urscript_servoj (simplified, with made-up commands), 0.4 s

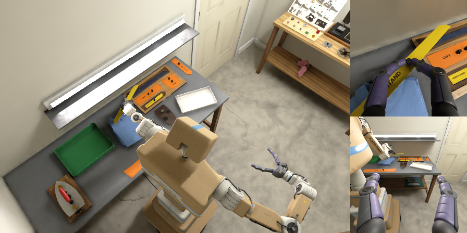R joints 36 72 -29 94 -58 59 132, 366 -283 332, 10 98 -17, 99 -10 -4, 126, tips 0 -74 146, 0 74 147. L joints 26 -2 94 110 -12 -65 61, 198 725 110, 34 69 -64, 89 -45 0, 7, tips 0 13 145, 0 -11 146. Torso joints 539. Base. Camera -360 -267 1684, 39 34 -86, 66 -75 0
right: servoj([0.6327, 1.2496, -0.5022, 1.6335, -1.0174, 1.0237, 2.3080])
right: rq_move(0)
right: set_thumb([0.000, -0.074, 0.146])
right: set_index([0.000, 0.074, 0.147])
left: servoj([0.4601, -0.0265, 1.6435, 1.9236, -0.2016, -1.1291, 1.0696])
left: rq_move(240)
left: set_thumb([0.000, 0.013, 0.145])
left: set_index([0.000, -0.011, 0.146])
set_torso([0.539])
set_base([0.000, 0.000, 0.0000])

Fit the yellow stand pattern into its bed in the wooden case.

right: servoj([0.6387, 1.2470, -0.5072, 1.6299, -1.0207, 1.0230, 2.3059])
left: servoj([0.4578, -0.0287, 1.6373, 1.9250, -0.1945, -1.1285, 1.0681])
left: rq_move(255)
left: set_thumb([0.000, -0.008, 0.134])
left: set_index([0.000, 0.020, 0.127])
set_base([0.047, 0.005, -0.0128])
